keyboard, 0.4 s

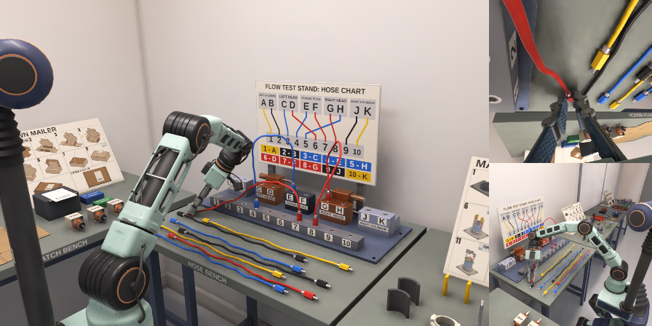R -194 543 1309, -59 80 11, -18 0 -98, 15. Base. Camera 572, -1 29 96, 100 4 0

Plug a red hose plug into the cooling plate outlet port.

> d8 r28 s5 k1 q3 l3 x15
